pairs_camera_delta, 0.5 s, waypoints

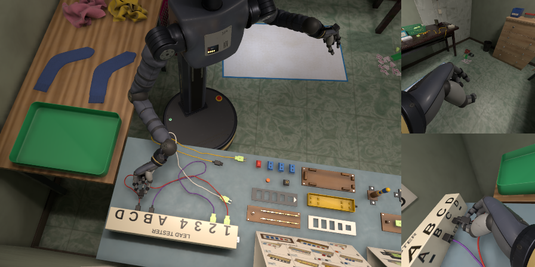R -253 249 1295, -6 99 13, -100 -6 1, 6, tips 15 33 124, 15 63 125, 7 45 63, -10 43 56, -22 42 51. L 641 -404 1429, 46 68 57, -64 70 -32, 21, tips 15 -22 124, 16 -73 126, 7 -43 74, -10 -41 66, -22 -39 60. Base. Camera 1383, 2 -40 -92

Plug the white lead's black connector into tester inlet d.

R: position x=-70 y=+19 z=+19 rotation rx=+16.4 ry=+2.9 rz=+3.3 grip=-6 thumb thumb_x=+2 thumb_y=+20 thumb_z=-7 index index_x=+3 index_y=-20 index_z=-8 middle middle_x=+0 middle_y=+0 middle_z=+0 ring ring_x=+0 ring_y=+0 ring_z=+0 little little_x=+1 little_y=-1 little_z=+0 | L: position x=+0 y=+0 z=+0 grip=+1 thumb thumb_x=+0 thumb_y=+0 thumb_z=+1 index index_x=+0 index_y=+0 index_z=+0 middle middle_x=+0 middle_y=+0 middle_z=+0 ring ring_x=+0 ring_y=+0 ring_z=+0 little little_x=+0 little_y=+0 little_z=+0
